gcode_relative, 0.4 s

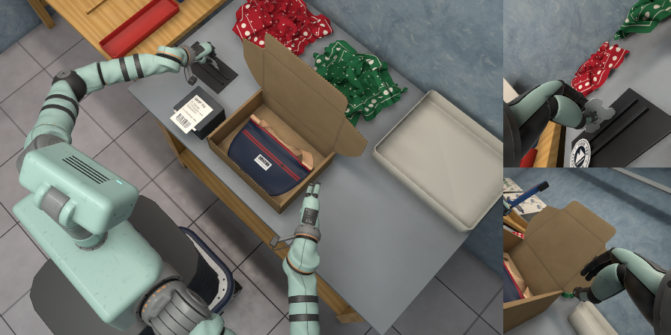R 495 -225 191, 61 35 -71, 61 35 71, 22, tips 12 22 104, 17 57 106, 4 57 105. L 631 334 62, 25 1 -97, -97 -3 -25, 0, tips 13 -35 104, 18 -43 105, 3 -44 105. Base. Camera 165 -379 1367, 22 25 -94, 71 -70 -3

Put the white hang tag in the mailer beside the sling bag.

T1 G91 G1 X0.0 Y0.0 Z0.0 A0.0 B0.0 C0.0 S22.7
T2 G91 G1 X0.0 Y-1.1 Z4.4 A0.2 B-0.1 C-0.5 S0.3
